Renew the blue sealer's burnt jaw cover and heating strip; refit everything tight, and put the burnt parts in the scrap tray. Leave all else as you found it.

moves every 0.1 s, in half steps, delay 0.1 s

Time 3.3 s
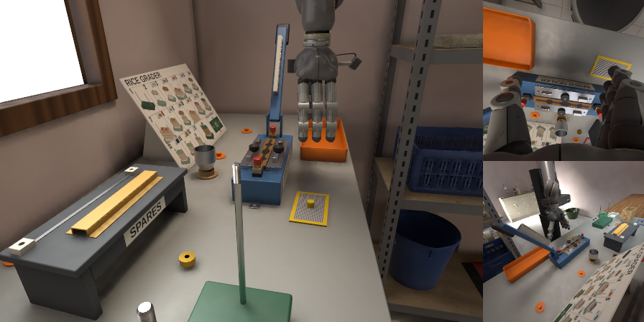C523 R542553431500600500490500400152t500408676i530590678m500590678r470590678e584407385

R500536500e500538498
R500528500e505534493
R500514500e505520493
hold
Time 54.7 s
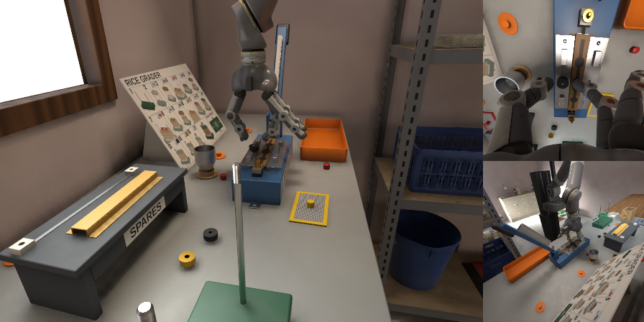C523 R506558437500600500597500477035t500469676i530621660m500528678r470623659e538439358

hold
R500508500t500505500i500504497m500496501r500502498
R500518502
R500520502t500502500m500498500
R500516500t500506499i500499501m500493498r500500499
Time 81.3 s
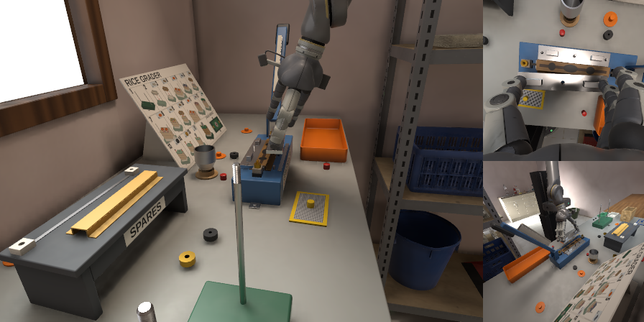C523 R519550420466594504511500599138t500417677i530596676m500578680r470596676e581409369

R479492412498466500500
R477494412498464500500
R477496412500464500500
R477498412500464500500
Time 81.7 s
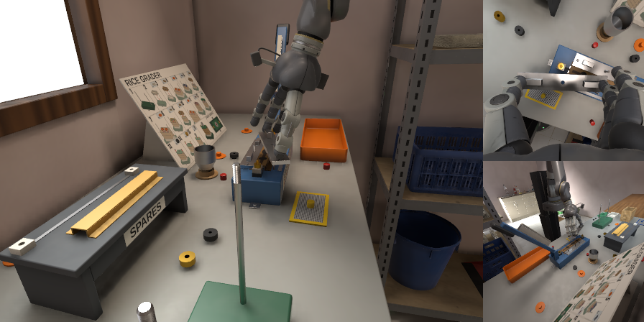C523 R514549401466594495484499599138t500417677i530595676m500578680r470595676e583406363

R477504412498462500500
R477512414498464500500
R476522416498464500500
R478530418498464500500
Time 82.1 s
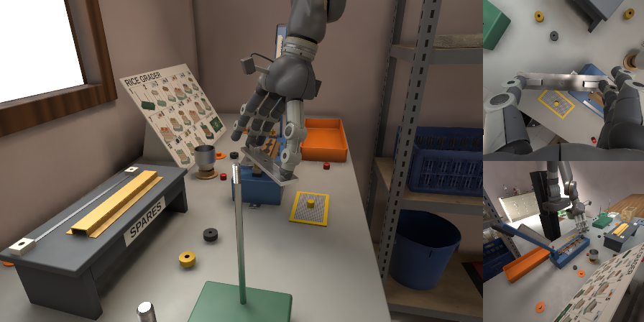C523 R509552381469594485457500590138t500417677i530595676m500578680r470595676e580407361

R481544426500464500500
R483560437500464500500
R487572452498468500500
R491580468498472502500
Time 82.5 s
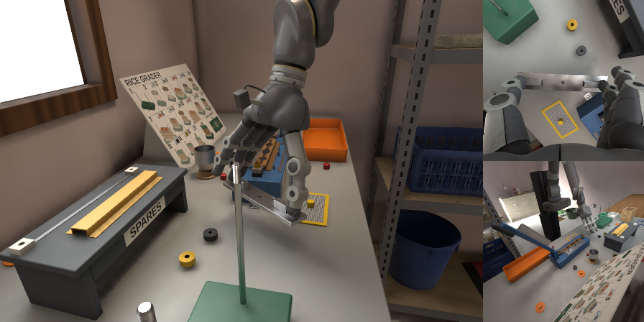C523 R505565366475594478434501575138t500417677i530595676m500578680r470595676e569414367

R494572485500480502500
R499558496500490500500
R500538498
R502522500
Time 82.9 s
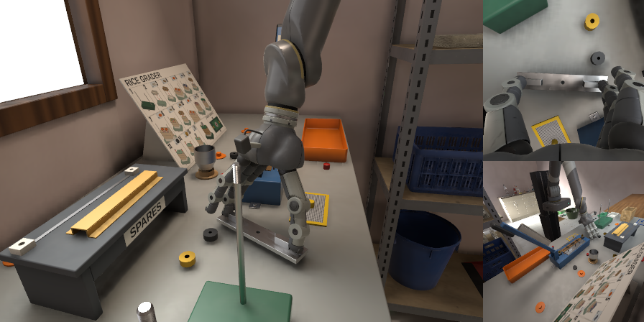C523 R504578364478594475427501568138t500417677i530595676m500578680r470595676e561423376

hold
R500500500
R500500500
hold
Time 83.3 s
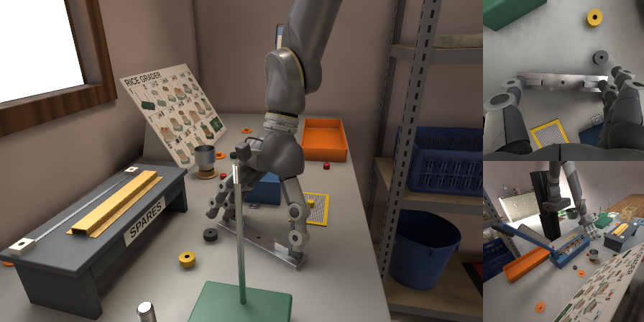C523 R505580364477594475427500568138t500417677i530595676m500578680r470595676e560424377

Rt500511502m500485502
Rt500504501m500495501
Rt500499500m500501500
Rt500497500m500501501
Rt500496501m500502501
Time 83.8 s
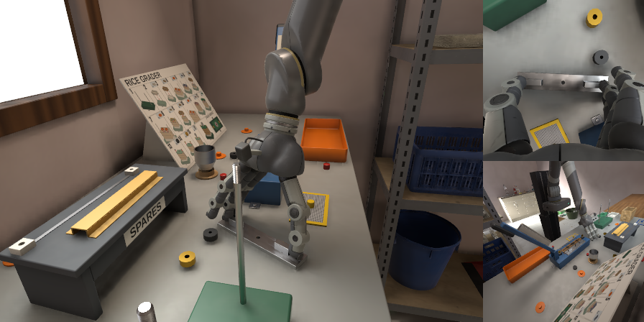C523 R505580364477594475427500568142t500416676i530595676m500581679r470595676e560424377

Rt500496501m500503501
Rt500495500i500514493m500506500r500514493
Rt500496499i500520489m500506499r500520489
Rt500497499i500522486m500505498r500522486
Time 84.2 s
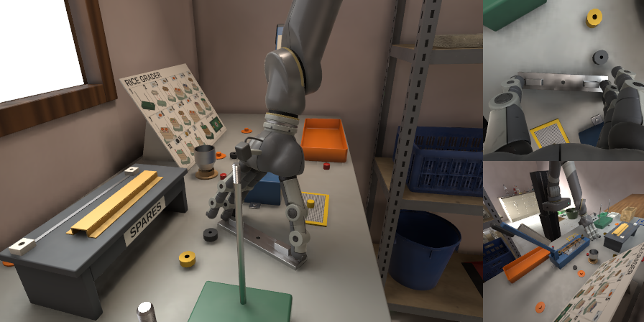C523 R505580364477594475427500568152t500410677i530602673m500586680r470602673e560424377

R500498500i500515489r500515489
Ri500511491m500502499r500511491
R500494500t500499500
R500488500i500504497r500504497
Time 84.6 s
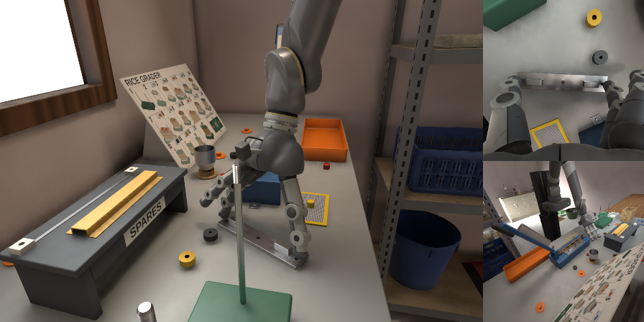C523 R505579364477594475427500568152t500408676i530621659m500590678r470621659e561424377

R500476500i500502498r500502498
R502462500500502500500
R501446508505508497500
R499436518507514493500
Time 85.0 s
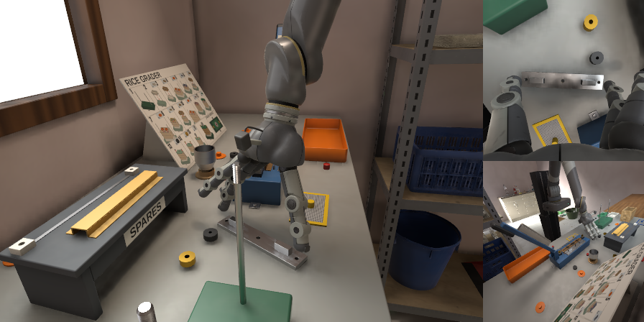C523 R505573364477594476428500570152t500407676i530624657m500590678r470624657e565417370

R498438530510522489500
R497446546510528487500
R497458558510530485500
R498468564511530483500
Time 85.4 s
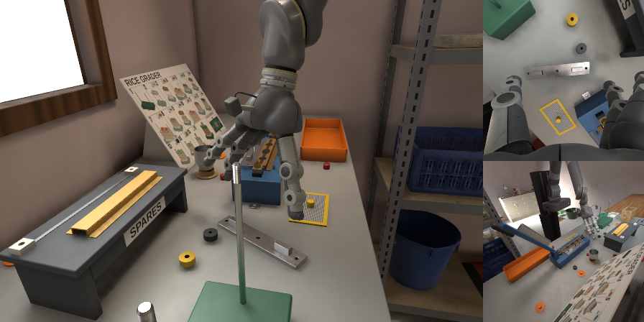C523 R505560373481597486442500582152t500407676i530624657m500590678r470624657e568411356

R498476568511530483500
R499484571509530481500
R499490573509530481500
R497496572509528481500
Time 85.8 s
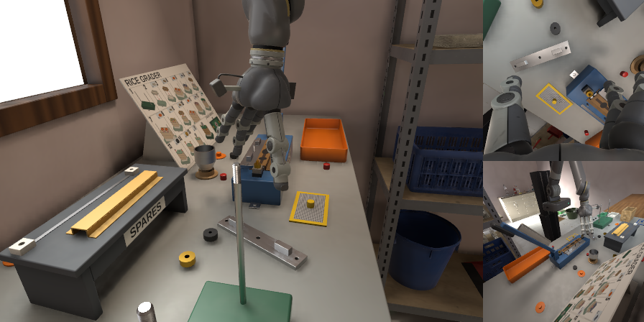C523 R505555388492600496463501593152t500407676i530624657m500590678r470624657e563413351

R497498572507528483500
R497500572505530482500
R499500573505530482500
R499502573503530482500
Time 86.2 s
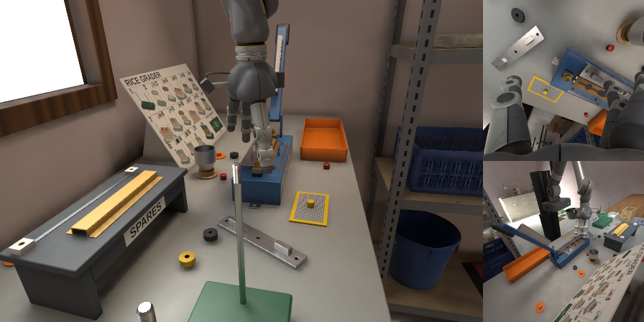C523 R504554404505600500485501599152t500407676i530624657m500590678r470624657e553421353

R499502573501530482500
R499504575501528482500
R499506575501528482500
R497506572498526484500
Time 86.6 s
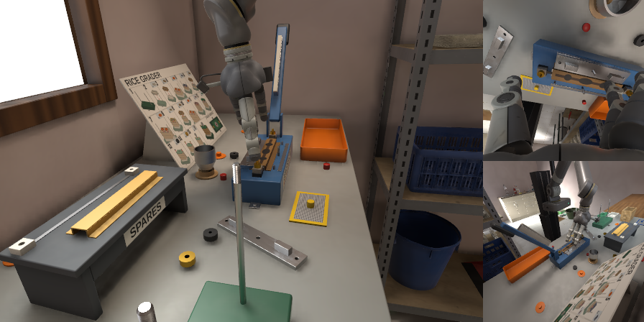C523 R505555421519598498508501600152t500407676i530624657m500590678r470624657e543433361

R498510568498520488500
R501514561499514492500
R501520535501508496500
R500522512
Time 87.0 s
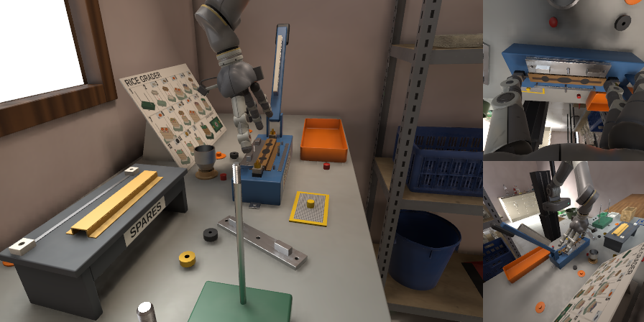C523 R504557435527596493523500597152t500407676i530624657m500590678r470624657e538445370

R500514500
hold
hold
hold
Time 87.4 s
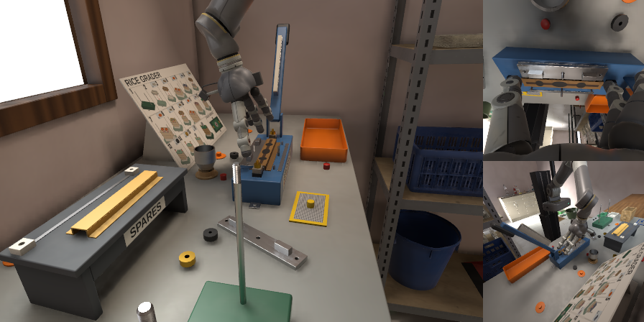C523 R504560435527596493523500597152t500407676i530624657m500590678r470624657e537446370

hold
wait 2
R500512500
R500524500
R498524500
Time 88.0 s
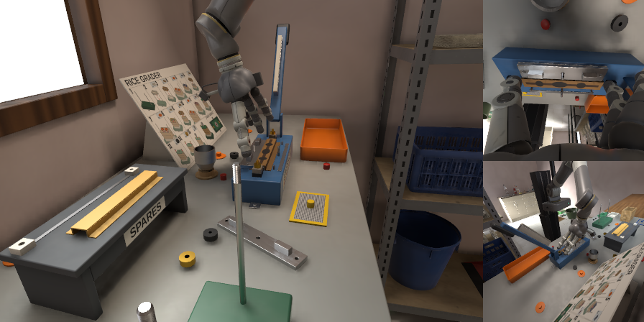C523 R504561435527596494523500597152t500407676i530624657m500590678r470624657e537447371

R498514500
R500506500
R502502500
hold
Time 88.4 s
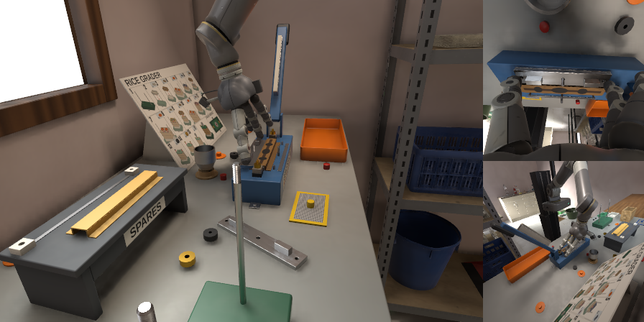C523 R504564435527596494523500597152t500407676i530624657m500590678r470624657e536448371

hold
Rt500504500m500496500
Rt500512500m500488500
Rm500488500
Rt500510499m500491500
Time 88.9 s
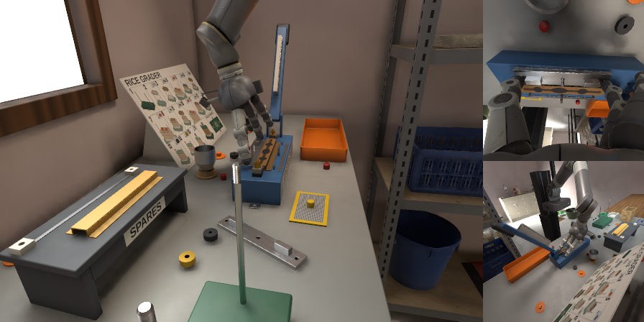C523 R504564435527596494523500597141t500416677i530624657m500580678r470624657e536448371

Rt500499500m500498501
Rt500504502i500497503m500489503r500497503
Rt500510504i500495505m500479504r500495505
Rt500513505i500492506m500477504r500492506
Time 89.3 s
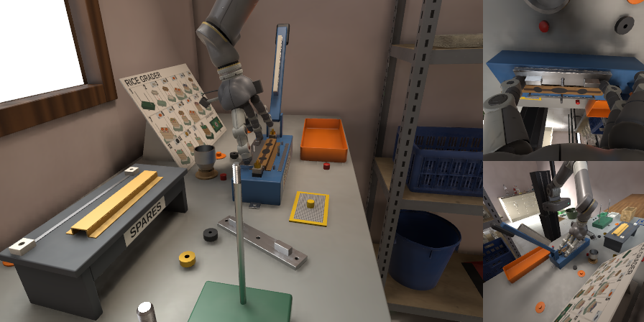C523 R504564435527596494523500597139t500416676i530622659m500578679r470622659e536448371

Rt500516504i500492506m500477503r500492506
Rt500516503i500492506r500492506
Ri500492505r500492505
Ri500492505m500476503r500492505
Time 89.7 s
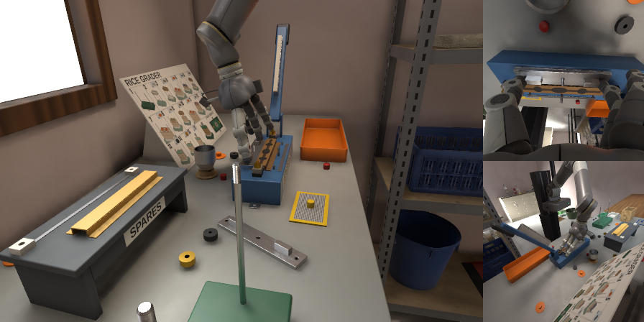C523 R504564435527596493523500597138t500417677i530612666m500578679r470613666e536448371

Ri500492505r500492505
R500500500i500492505r500492505
R500494500i500492504r500492505
R500490498i500492504r500492505
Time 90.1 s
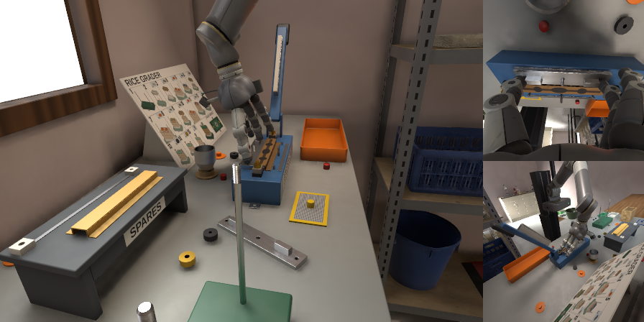C523 R504564435527596494523500597138t500417677i530602672m500578679r470607670e536448371

R500482500i500493504r500492505
R500474500i500495503r500492504
R500464500r500492504
R501458496
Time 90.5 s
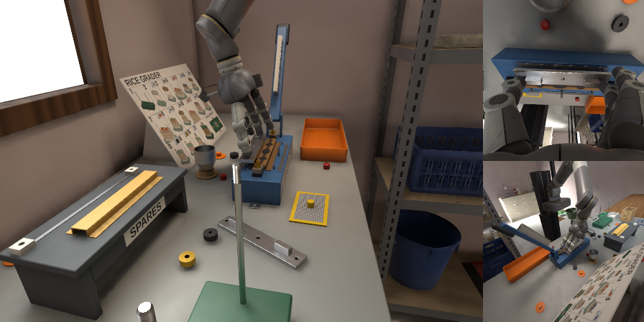C523 R504559435527596494523500597138t500417676i530596676m500578679r470597675e538445370

R506458477
R511466451
R518474424
R525482405
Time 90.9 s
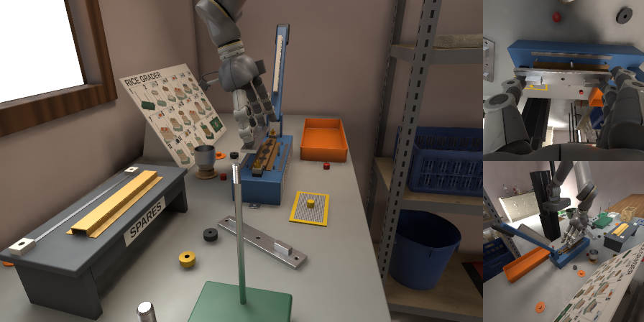C523 R507551425527596494523500597138t500417676i530595676m500578679r470595676e541435362

R528488397
R526490397
R523494398
R525496399
